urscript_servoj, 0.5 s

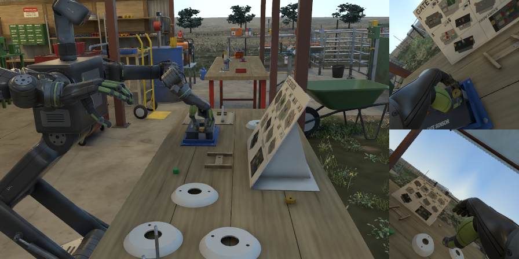R joints 56 140 -67 135 -136 -20 -120, 330 -401 245, 67 19 -71, 69 18 70, 70, tips 15 5 125, 21 89 126, 4 89 125, -12 90 122, -27 91 108. L joints 85 33 -86 114 48 -88 85, 496 79 62, 4 -2 -100, -100 -8 -4, 17, tips 16 -30 124, 24 -63 125, 6 -62 125, -10 -43 56, -22 -42 51. Torso joints 307. Base. Camera 635 -1264 460, -12 95 -29, 99 12 -3
servoj([0.9755, 2.4489, -1.1735, 2.3556, -2.3751, -0.3540, -2.0880]) # right
rq_move(70) # right
set_thumb([0.015, 0.005, 0.125]) # right
set_index([0.021, 0.089, 0.126]) # right
set_middle([0.004, 0.089, 0.125]) # right
set_ring([-0.012, 0.090, 0.122]) # right
set_little([-0.027, 0.091, 0.108]) # right
servoj([1.4883, 0.5771, -1.5041, 1.9867, 0.8359, -1.5351, 1.4852]) # left
rq_move(210) # left
set_thumb([0.016, -0.030, 0.124]) # left
set_index([0.024, -0.063, 0.125]) # left
set_middle([0.006, -0.062, 0.125]) # left
set_ring([-0.010, -0.043, 0.056]) # left
set_little([-0.022, -0.042, 0.051]) # left
set_torso([0.307])
set_base([0.000, 0.000, 0.0000])

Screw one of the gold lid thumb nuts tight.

servoj([0.9809, 2.4434, -1.1833, 2.3558, -2.3768, -0.3514, -2.0951]) # right
rq_move(71) # right
set_thumb([0.015, 0.005, 0.124]) # right
set_little([-0.028, 0.092, 0.108]) # right
servoj([1.4812, 0.6829, -1.5008, 1.9957, 0.9038, -1.2674, 1.1388]) # left
rq_move(252) # left
set_thumb([0.016, -0.059, 0.113]) # left
set_index([0.021, -0.049, 0.120]) # left
set_middle([0.005, -0.052, 0.120]) # left
set_ring([-0.011, -0.043, 0.056]) # left
set_little([-0.021, -0.042, 0.051]) # left
set_torso([0.309])
set_base([0.000, 0.000, 0.0003])
